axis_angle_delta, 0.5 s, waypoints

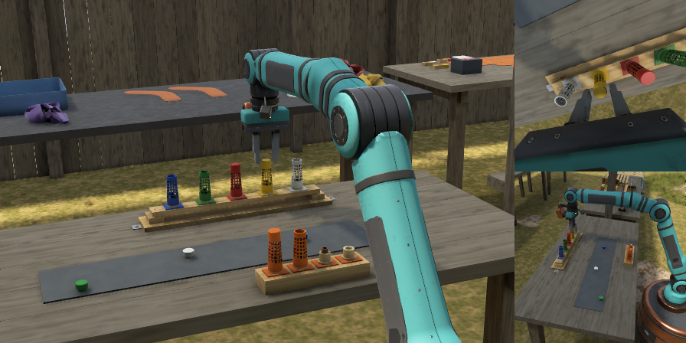R 896 69 133, 0 0 -100, 0 100 0, 34. Camera -786 497 634, 93 -22 -30, -24 -97 -3

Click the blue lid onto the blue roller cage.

position: -3.2 -0.2 1.9; gripper: 3.6
